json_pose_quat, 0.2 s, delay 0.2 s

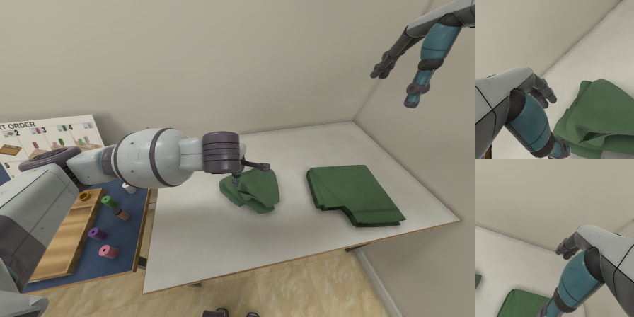R 604 -316 494, 0 0 -100, 100 0 0, 119, tips 21 -14 152, 30 130 154, 6 130 155. L 537 47 186, 1 0 -100, -100 0 -1, 79, tips 21 -8 154, 30 -108 155, 6 -108 154. Base. Camera 192 8 661, 65 7 -76, 11 -99 0
{"right": {"position": [0.604, -0.316, 0.494], "rotation": [0.000, -0.707, -0.707, 0.000], "gripper": 0.119, "thumb": [0.021, -0.014, 0.152], "index": [0.030, 0.130, 0.154], "middle": [0.006, 0.130, 0.155]}, "left": {"position": [0.537, 0.047, 0.186], "rotation": [0.002, -0.708, 0.706, -0.001], "gripper": 0.079, "thumb": [0.021, -0.008, 0.154], "index": [0.030, -0.108, 0.155], "middle": [0.006, -0.108, 0.154]}, "base": [0.000, 0.000, 0.000]}

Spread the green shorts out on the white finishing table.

{"left": {"position": [0.537, 0.046, 0.173], "gripper": 0.080, "thumb": [0.022, -0.008, 0.154]}}
